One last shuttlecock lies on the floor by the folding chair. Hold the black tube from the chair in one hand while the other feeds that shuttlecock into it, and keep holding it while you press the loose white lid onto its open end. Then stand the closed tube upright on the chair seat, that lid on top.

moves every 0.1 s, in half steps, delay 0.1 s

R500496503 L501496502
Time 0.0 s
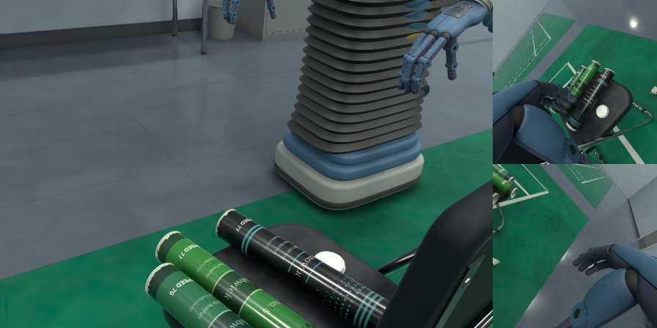C530 R511576596500600500414500449116t515473639i523611642m506611642r489611637e458525709 L593573479500600500586500551116t515527639i523389642m506389642r489388637e704587539

R501504502e500540494 L500504503
R501520502e501606489 L500520503e502518499
R501542502502500499500e504660483 L500540503502500499500e503534497
R500556503e509676479 L500550503e502546499
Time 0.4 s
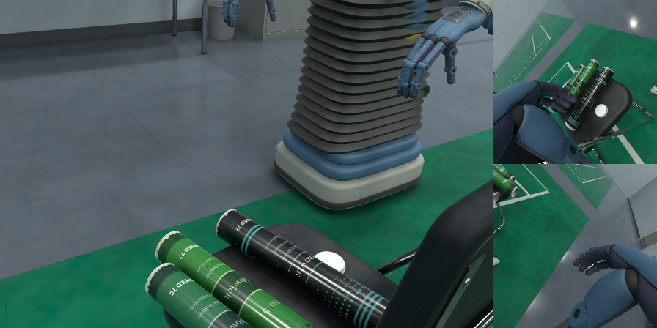C530 R511579596500600500414501449116t515473639i523611642m506611642r489612637e458535709 L594577480500600500586499551116t515527639i523389642m506389642r489388637e704588540

R501552502500500500500e515666477 L501548502e500550500
R501544502e515646477 L501542502499500498500e499548498
R501538502e516628476 L501538502e499544496
R501534502e515614474 L501532502e499542496
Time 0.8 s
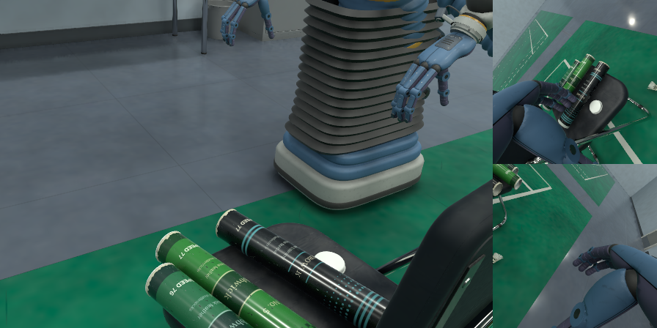C530 R511591596501600501414502449116t515473639i523611642m506611642r489612637e461570705 L593589479502600501586498551116t515527639i523389642m506389642r489388637e704598539

R501532502e506588476 L501530502e499544496
R500526503e493552482 L500526503500500503500e498544494
R500514503498500501500e484526482 L500514503e495538491
R501498502e485506486 L501498504498500501500e495522491
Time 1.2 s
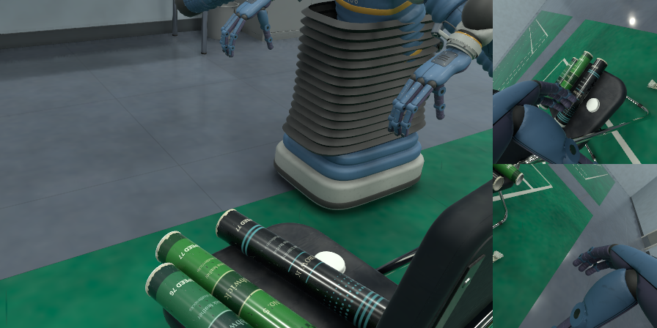C530 R511599596501600501414501449116t515473639i523611642m506611642r489612637e461588701 L593596480500600501586499551116t515527639i523389642m506389642r489388637e704608539

R501490502498500501500 L501490502
hold
hold
hold
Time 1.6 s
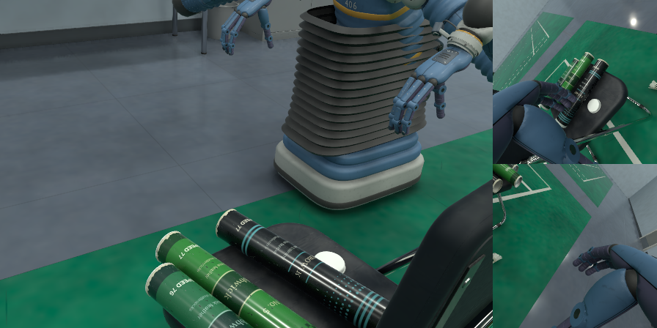C530 R511597596500600500414500449116t515473639i523611642m506611642r489612637e459588699 L593595480500600500586500551116t515527639i523389642m506389642r489388637e704610537

R492508509493500498500t500501501i500499500m500499500r500499500e491502526 L488506495500498500500t500499500i500501500m500501500r500501500
R481516521484502493500t500504502i500495500m500495500r500495500e485516560 L473514487t500496502i500505500m500505500r500505500
R467530539471504485500e489554604 L452526478500494500500t500493502i500508500m500508500r500508500
R458544549459504480500t500504501i500495500m500495500r500495500e499588643 L434538467500492500500t500492502i500505500m500505500r500505500
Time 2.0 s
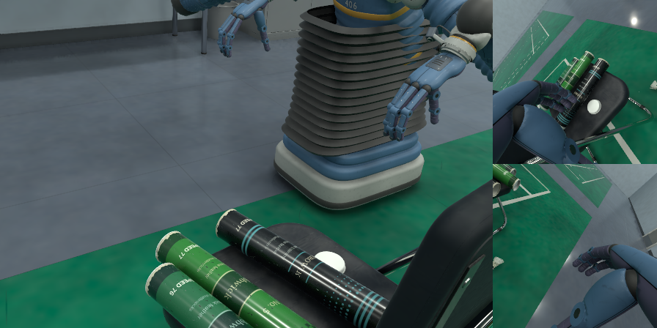C530 R508601598504600492414499450116t515475640i523607642m506608642r490608637e458589706 L589598477500600500585500552116t515525640i523393642m506393642r489392637e703609536

R450550556452504478500t500502501i500499500m500499500r500496500e512600674 L424544460498492501500i500505500m500505500r500505500
R449554557449504475500t500507502i500496500m500497500e531598690 L420548458498490501500t500499500i500504500m500504500r500504500
R449556557448506476500t500502501i500499500m500499500r500499500e549592695 L418548457498490501500t500499500i500503500e453472464
R447558558448506476500t500506501i500497500m500499500e565582692 L417550455498490501500t500495501e440488467
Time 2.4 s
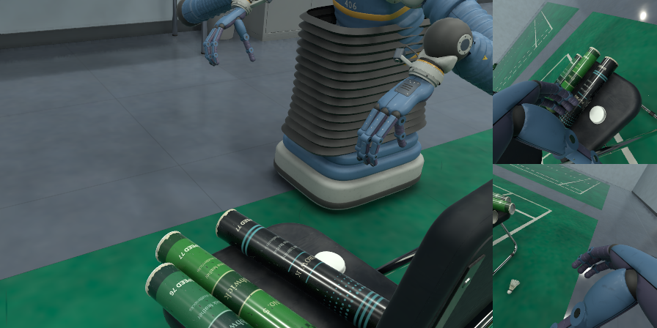C530 R498611608520589459412498453107t515481642i523603642m506604642r490604637e459608741 L573609468501600501581499558104t515518641i523400642m506399642r490399637e697601529

R447560558448506476500t500498499i500501500m500499500e578572683 L417552455498490501500t500499501e424514473
R448560556447506475500i500501500e588560670 L417550455498490501500t500502499
R449560554448506476500i500501500e594550649 L417548458498492501500t500503498
R451560553449506478500e595546626 L418548460497492503500
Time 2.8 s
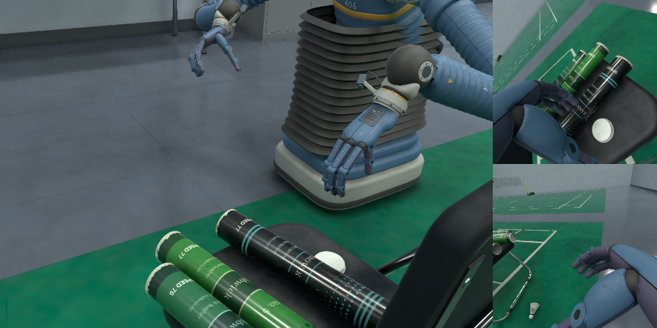C530 R488623618531563429409497458108t515481641i523603642m506603642r489604637e474622779 L556621458501600501577498564102t515517642i523400642m506400642r490399637e682602522

R452560552448504476500e599550603 L419548461497490503500
R452564552449504475500 L419550461498490501500
R452562549451506476500 L421546460498490501500
R455558546452506478500 L424542460498492501500
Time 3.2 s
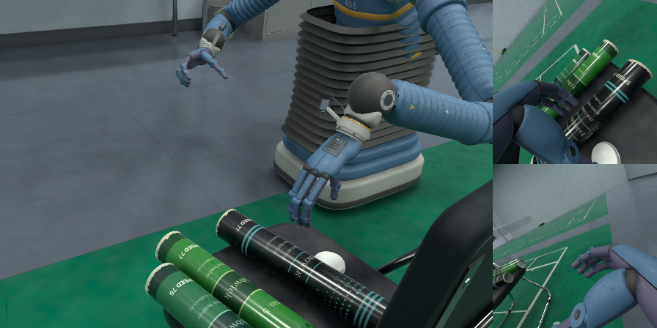C530 R478634627537528411408498461108t515480641i523603642m506603642r489604637e493631803 L539632449501600501572499569102t515517641i523400642m506400642r490399637e662610521

R464548538462506483500 L440534470497494500500
R475532526473504487500 L457522481497496500500
R488516513485502492500 L478506490
R495506504495502497500 L490500498498498501500
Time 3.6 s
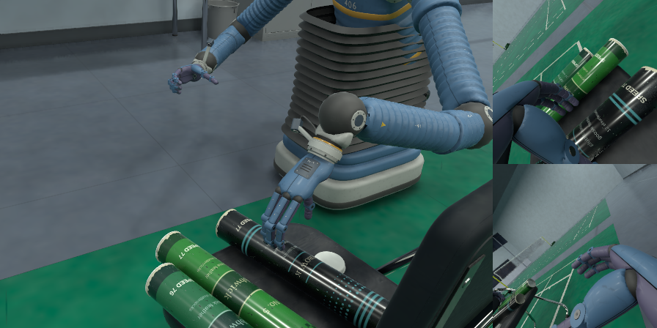C530 R471641634536502407407500464108t515480641i523603642m506603642r489604637e510642808 L527639443501600501569499572102t515517641i523400642m506400642r490399637e646615521

hold
R501498502
L501496502
hold
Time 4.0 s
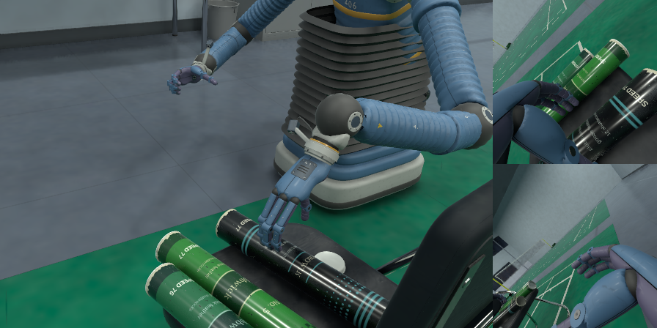C530 R471642634536501407407500464108t515480641i523603642m506603642r489604637e512644808 L526639442500600501569499572102t515517641i523400642m506400642r490399637e644615521

L500494503
R500494500 L503492503
hold
hold
R501498502
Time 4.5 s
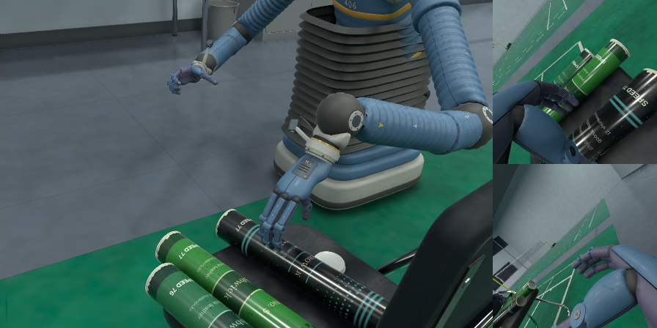C530 R471641634536501407407500464108t515480641i523603642m506603642r489604637e512644807 L527639442500600500569500573102t515517641i523400642m506400642r490399637e645615521

L501494502
L500498500
L500514497
L500536497
L500556494
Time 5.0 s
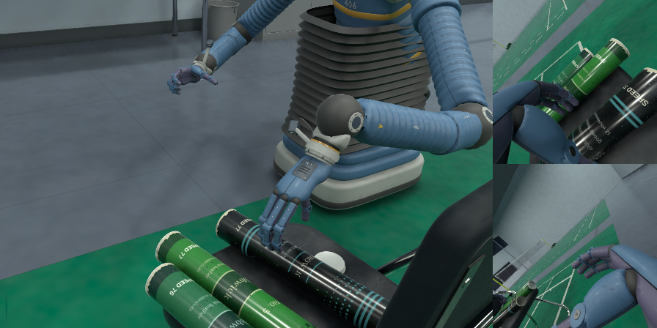C530 R471642634536501407407500464108t515480641i523603642m506603642r489604637e512644807 L527640442500600500569500573102t515517641i523400642m506400642r490399637e645615522

L500564494
L500556497498500501500
L500544500
L500536500
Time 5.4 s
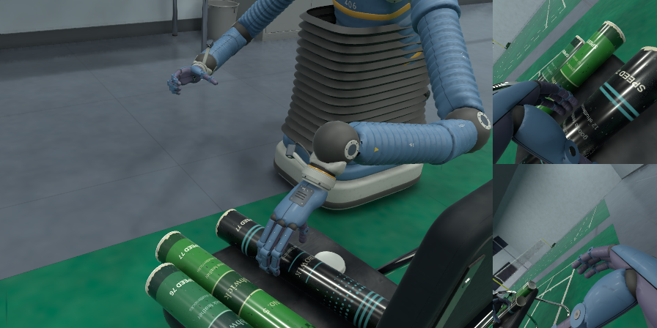C530 R471642634536501407407500464108t515480641i523603642m506603642r489604637e512644807 L527653441500600500569500572102t515517641i523400642m506400642r490399637e644620524

L500530500
L501520502
L501510502
hold
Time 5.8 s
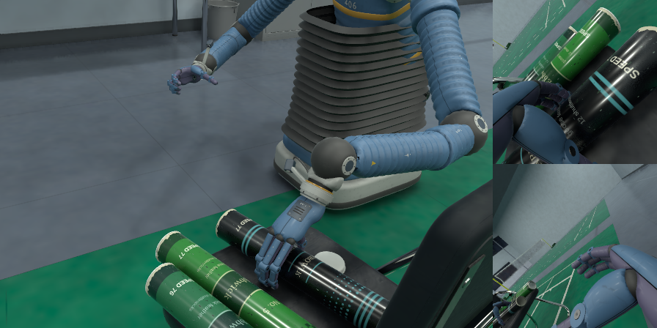C530 R471642634536501407407500464108t515480641i523603642m506603642r489604637e512644807 L527661441500600500569500572102t515517641i523400642m506400642r490399637e644622526

hold
L500498503t500498500i500501500m500501500r500501500
L501494504t500495501i500504500m500505500r500504500
L502488506t499495503i500505500r500505500
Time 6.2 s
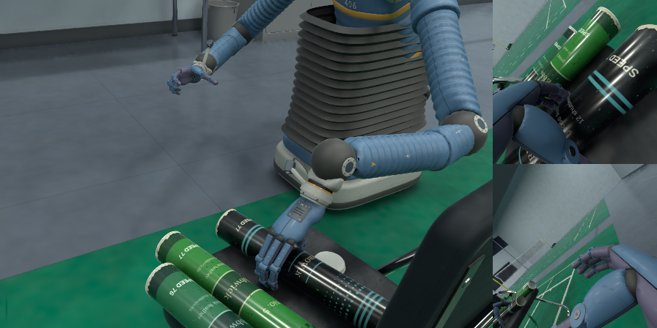C530 R471642634536501407407500464108t515480641i523603642m506603642r489604637e512644807 L527661441499600499569501572100t515516641i523400642m506401642r490400637e645623526

L502484506t500495500i500505500m500505500r500505500
L501484504t500498501i500505500m500505500r500505500
Lt500501498i500505500m500505500r500505500
Lt500501501i500505500m500505500r500505500
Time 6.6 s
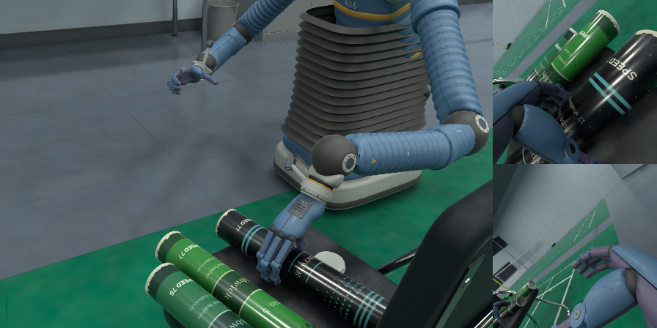C530 R471642634536501407407500464108t515480641i523603642m506603642r489604637e512644807 L527659441500600500569500572088t515511643i523407642m506408642r490407637e645622526

Lt500495498i500505500m500505500r500505500
Lt500495499i500505500m500505500r500505500
Li500505500m500505500r500505500
Lt500497497i500505500m500505500r500505500
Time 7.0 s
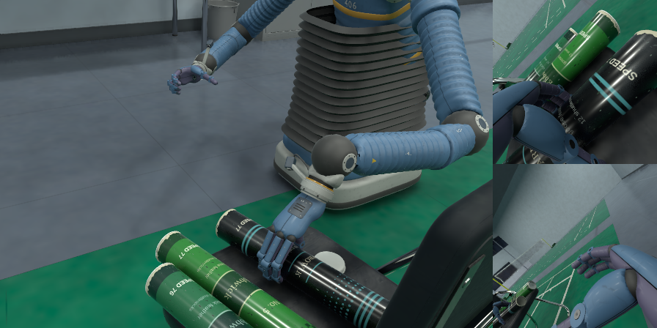C530 R471642634536501407407500464108t515480641i523603642m506603642r489604637e512644807 L527659441500600500569500572081t515510644i523414642m506414642r490413637e645622526

Lt500495499i500505500m500505500r500505500
Lt500497501i500501500m500501500r500501500
Lt500493504i500504500m500502500
Lt500487504i500507499m500503499r500502500
Lt500487503i500508499m500504499
